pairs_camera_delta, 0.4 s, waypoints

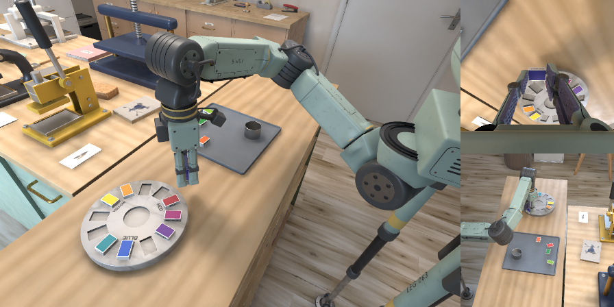R -98 39 549, -5 76 65, 31 63 -71, 33. Base. Camera 466, 5 -76 -64

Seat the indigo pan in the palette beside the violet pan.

position x=-34 y=+59 z=-72 rotation rx=+0.3 ry=-6.5 rz=-5.5 grip=-3 | base forward=+0 left=+0 turn_left=+0.0
